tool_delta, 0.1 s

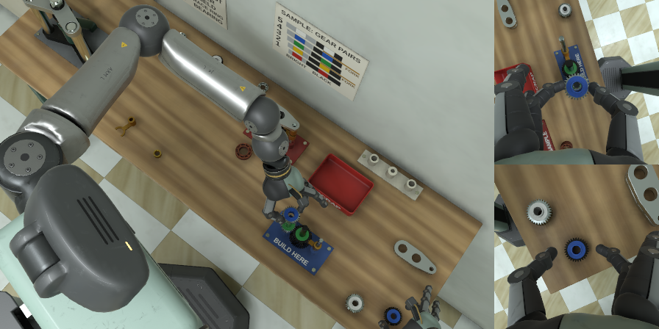R 373 1406 105, -24 88 41, 86 0 51, 61, tips 0 -40 145, 23 101 131, 0 38 146, -23 102 129. L 104 1263 331, 24 88 -41, -86 0 -50, 33, tips 0 27 144, 23 -78 145, 0 -24 146, -23 -78 145. Base. Camera 1448, 0 94 34, 100 0 0

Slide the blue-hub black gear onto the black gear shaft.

R497500505500500500496t500503500i500502499m500497500r500500500 L499500504500500500485t500485495i500500500m500522492r500500500 B500500500
